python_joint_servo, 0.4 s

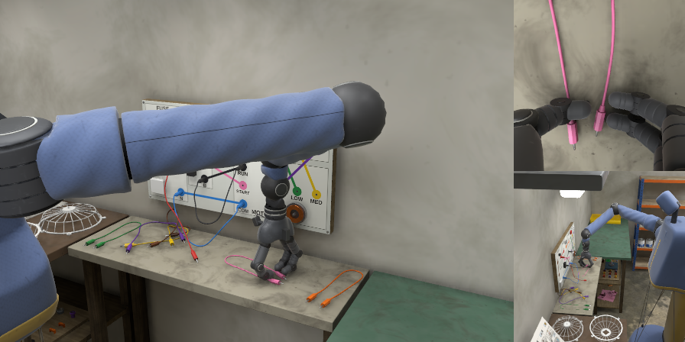R joints 99 46 -119 102 -67 1 165, 748 -326 822, 1 -1 -100, 94 -34 1, 20, tips 0 -22 158, 15 21 159, -15 21 160. Torso joints 699. Base. Camera -398 -933 1526, 83 48 -29, 50 -87 -1
arm.servo_j([1.726, 0.799, -2.077, 1.783, -1.167, 0.010, 2.879])
arm.gripper.move(0.020)
arm.move_thumb(0.000, -0.022, 0.158)
arm.move_index(0.015, 0.021, 0.159)
arm.move_middle(-0.015, 0.021, 0.160)
torso.move(0.699)
base.move(0.000, 0.000, 0.000)

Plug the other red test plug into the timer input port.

arm.servo_j([1.724, 0.799, -2.078, 1.783, -1.164, 0.007, 2.880])
arm.gripper.move(0.005)
arm.move_thumb(0.000, -0.014, 0.155)
arm.move_index(0.015, 0.013, 0.157)
arm.move_middle(-0.015, 0.013, 0.157)
